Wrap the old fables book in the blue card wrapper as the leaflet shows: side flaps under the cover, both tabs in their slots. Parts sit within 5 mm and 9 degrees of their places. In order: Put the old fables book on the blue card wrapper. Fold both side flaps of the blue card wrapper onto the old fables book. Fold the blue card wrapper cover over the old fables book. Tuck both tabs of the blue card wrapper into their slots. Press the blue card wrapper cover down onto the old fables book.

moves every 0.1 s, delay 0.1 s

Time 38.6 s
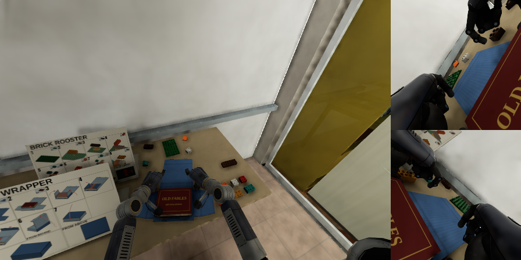C538 R494667347471589535443455568038t515511614i515583615m506543574r490540566l479539559e552641241 L451667346494586550459544420038t515489613i515417614m506456574r490460566l479461560e448640224

R497505494 L501504495
R496502493 L500503493t500501500
R496501493499498500500 L499503490
R495501493499496500500t503498500 L498502487t502504501
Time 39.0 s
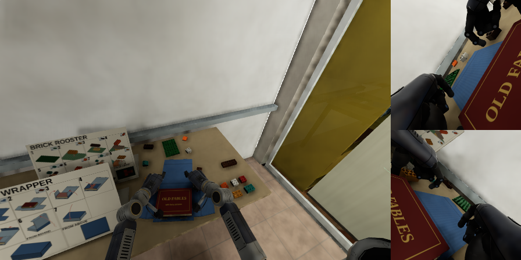C538 R492669345471589535442455568036t513512613i515583615m506543574r490540566l479539559e552641240 L451669344494586551459544420034t513486613i515417614m506456574r490460566l479461560e448640222

R495501491500495500500 L498502483t503506501
R494501489500493501500t503498500 L497502479t503506501
R494502488500492501500t503498500 L497502476t503507501
R494502488500492500500t503498500 L498503475
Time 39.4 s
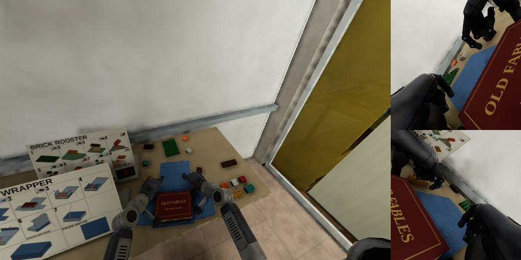C538 R490669342468589532437455563037t514512613i515583615m506543574r490540566l479539559e553641239 L450668337494586551459544420035t514487613i515417614m506456574r490460566l479461560e449638216

R494502488500492500500 L499503475t503507500
R494501488500492501500t503497501 L499503477
R496501490500494501500t503497501 L500503481t503507500
R497502492500496500500t503496501 L500503485t503507500
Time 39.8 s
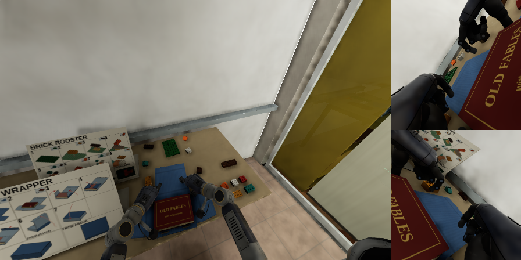C538 R488668337464589528429455554037t515512613i515583615m506543574r490540566l479539559e553641239 L449668327493586551459544420037t515488613i515417614m506456574r490460566l479461560e449635205

R498502494500497500500 L501503490
R499501496t503496500 L500503495
R501499501 L498500498t503507501
R503495503 L495496500
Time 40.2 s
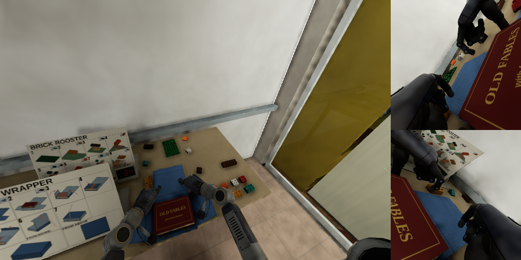C538 R487668336464589527428455552037t516511613i515583615m506543574r490540566l479539559e553641239 L449668325493586550459544420037t515489613i515417614m506456574r490460566l479461560e449634203

R507488499500498500500t501497500 L494489494500503498500e504500500
R512482492500495500500t498501500 L493482485499505497500
R520481482500492500500t497502500 L492480473498508496500t498497500
R526482475499490500500 L492482464497512495500t498495500
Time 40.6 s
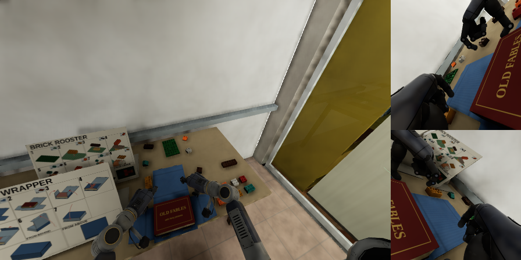C538 R493662333462589524424455547039t516509614i515583615m506543574r490540566l479539559e553641237 L446662318501587549455544422043t517494614i515417614m506456574r490460566l479461560e451632200

R528487472499489499500t499501500 L492487460496514494500t498495500
R529492471500487499500 L492492461495514494500
R530497472499486499500 L491497463495514495500
R532500473499486499500 L489501464495514495500
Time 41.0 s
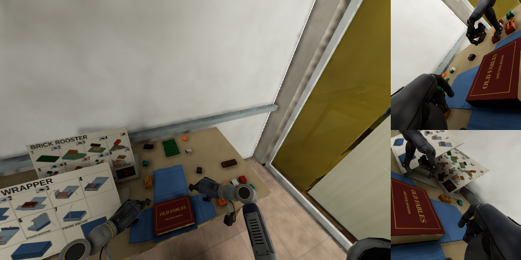C538 R506658320459590516416456532038t515511614i515583615m506543574r490540566l479539559e552640233 L443658301517589541442543431038t515489614i515417614m506456574r490460566l479461560e452631198

R534506478499486499500 L485506467494514495500
R534510485499486499500 L482510473494513495500
R527511496499489499500 L481511484495510496500
R518510504499494499500 L483511495496507497500
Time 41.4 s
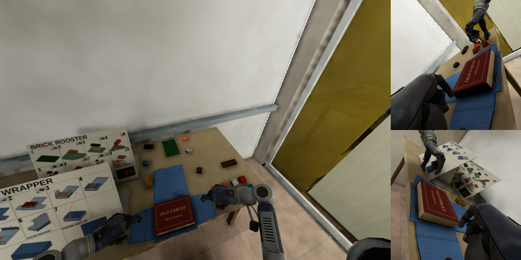C538 R518661313458590509411457517038t515511614i515583615m506543574r490540566l479539559e550640234 L437661290529590532434543438038t515489614i515417614m506456574r490460566l479461560e451633202

R509507504 L490507500
R503502501500499500500 L497502500499501500500
hold
hold
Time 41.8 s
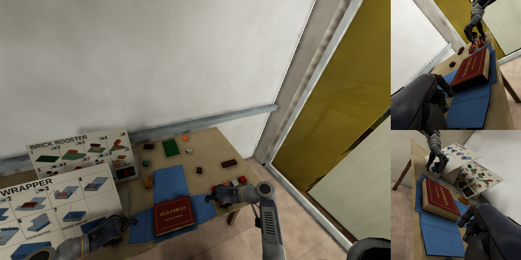C538 R522663315458591507411458514038t515511614i515583615m506543574r490540566l479539559e550641239 L433663289532590528432543440038t515489614i515417614m506456574r490460566l479461560e450637210

L500500499
hold
R500501500
hold
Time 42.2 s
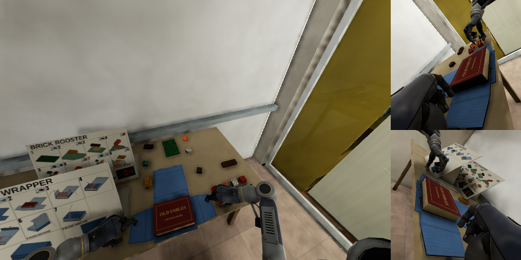C538 R522663315458591507411458514038t515511614i515583615m506543574r490540566l479539559e550641239 L433663289532591528432542440038t515489614i515417614m506456574r490460566l479461560e450637210

hold
hold
R495509496 L503509499
R489517493 L505517500
R489514493 L505514500
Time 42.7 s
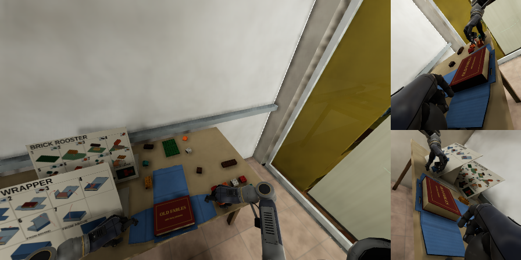C538 R520666314458591507411458514038t515511614i515583615m506543574r490540566l479539559e550641237 L434666289532591528432542440038t515489614i515417614m506456574r490460566l479461560e450636209

R492507496 L506508500
R493503497 L508504501500501500500
R493502496 L509502502
R494502497 L507502501
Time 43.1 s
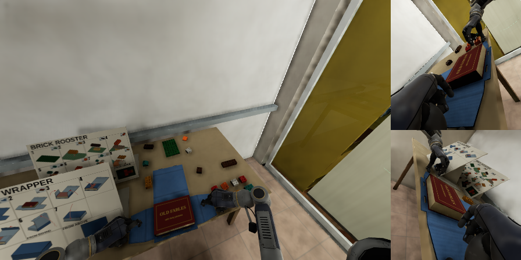C538 R517669313458591507410458514037t514511613i515583615m506543574r490540566l479539559e550641235 L436669290532591528431542441037t514488613i515417614m506456574r490460566l479461560e450636208

R495502498 L505503501t502501500
hold
Rt503501500 L504503501t504500500
R496502499t503502500 L503502501
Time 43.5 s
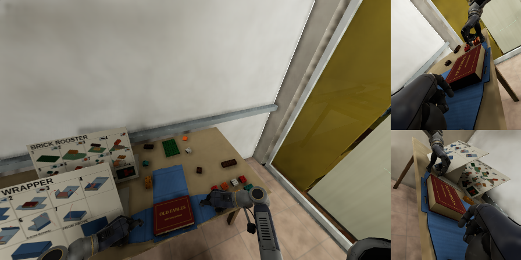C538 R516669313459591507410459514039t513509613i515583615m506543574r490540566l479539559e550640235 L437669290531591527431541441039t513490613i515417614m506456574r490460566l479461560e450635207

R496500499 L503500501t505499501
R496497498t504502500 L503498501
R497495498t504503500 L503495500t505498501
R497492498t504504499 L503492500t505497500
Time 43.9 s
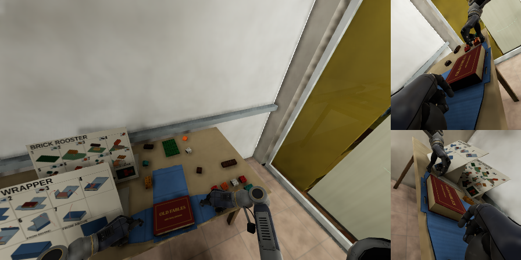C538 R516668312459591507410459514040t514508614i515583615m506543574r490540566l479539559e550640234 L437668290531591527431541441040t513491614i515417614m506456574r490460566l479461560e450635207

R496489498t504505499 L504490499t505496499
R495489497 L505489500t505495499
R494489496t504506498 L506489500t505494498
R493490496 L507489501
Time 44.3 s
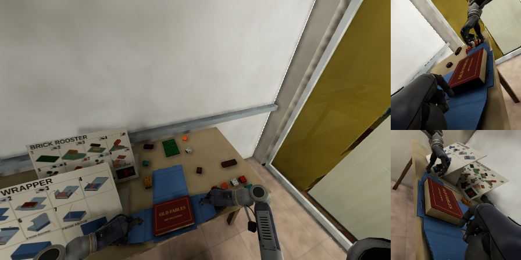C538 R515664312459591507410459514040t514508614i515583615m506543574r490540566l479539559e551640235 L438664290531591527431541441041t514493615i515417614m506456574r490460566l479461560e450635207

R492491496t505507498 L508490502t505493497
R491492496t505507498 L509491502
R491493496 L510492502t506492497
R493496497t505506498 L508496502
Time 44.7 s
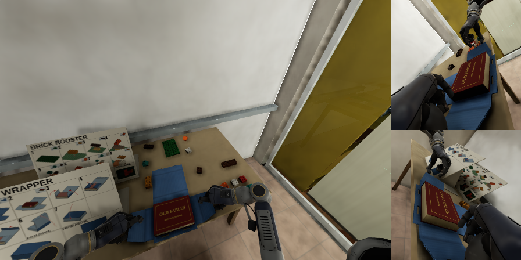C538 R514660312460591507410459514039t514510614i515583615m506543574r490540566l479539559e551641235 L439660291531591527431541441039t514491613i515417614m506456574r490460566l479461560e450635207

R495500497
Lt504498500
Lt503499501
Rt503501501 Lt503499502
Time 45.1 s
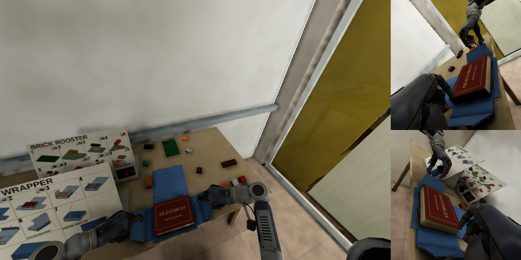C538 R513658312459591507410459514035t516514611i515583615m506543574r490540566l479539559e551641235 L440658291531591527431541441034t516486611i515417614m506456574r490460566l479461560e450635207

Rt503501502 L504501500t503499502
Rt503500502
Rt504501502 Lt503498502
Rt504502502
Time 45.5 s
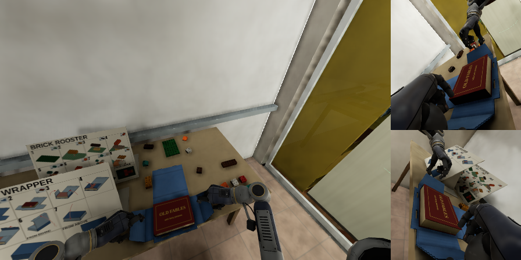C538 R512658312459591507410458514037t515511612i515583615m506543574r490540566l479539559e551641235 L440658291531591527431541441038t516489612i515417614m506456574r490460566l479461560e450635206

Lt503497502
hold
R498502498t505504501 L503502500501500499500
R502501498502499501500 L499501498502501500500t504495501
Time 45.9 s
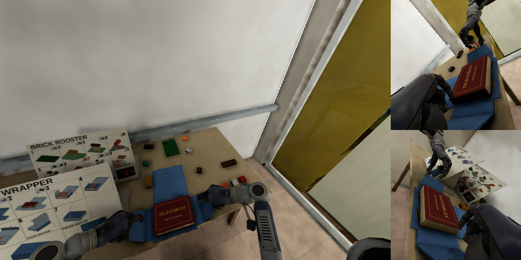C538 R513658312459591507410458514039t514509614i515583615m506543574r490540566l479539559e551641235 L440658291531591527431541441040t514491614i515417614m506456574r490460566l479461560e450635206

R507502498504497500500t505505500 L494502496503502501500t504494500
R511509499505496500500 L491508495504503502500
R512516500505496500500t500501499 L491515495504503502500t501498499
R507519499505496500500t497498500 L495519496504503502500t498502499
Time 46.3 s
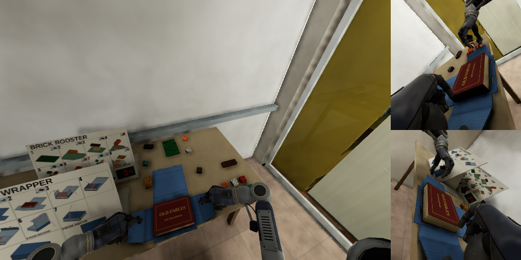C538 R516661312459591511409458507035t519513614i515583615m506543574r490540566l479539559e550641235 L437661290530591530428542445035t518486614i515417614m506456574r490460566l479461560e450635207

R502519498506496500500t496498500 L499519497504503503500t497503500
R496513496506496499500t497498500 L505513499504503503500
R490505494505496499500 L511506500504503503500
R487498493505496500500 L515499501503503503500
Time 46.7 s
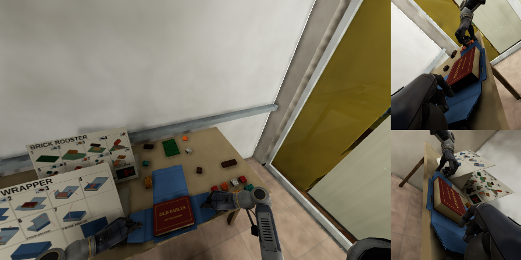C538 R516668311459590515409458499037t515511614i515583615m506543574r490540566l479539559e550640234 L437668289528590534424542451037t516489614i515417614m506456574r490460566l479461560e450635206

R487495493505497500500 L515494502503503502500
R492496496504498500500 L509495501
R497498498 L503498499501500500500t500500499
hold
